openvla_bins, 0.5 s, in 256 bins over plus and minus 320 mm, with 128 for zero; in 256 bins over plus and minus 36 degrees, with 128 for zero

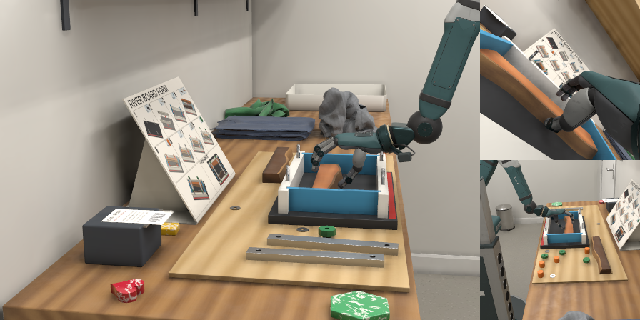R 205 33 1575, -50 79 34, -84 -55 4, 54, tips 15 12 124, 21 81 125, 4 81 125. Base. Camera 462, -1 -97 -23

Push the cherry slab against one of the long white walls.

125 129 128 128 128 128 109 128 129 128 128 123 128 128 123 128 128 128 128
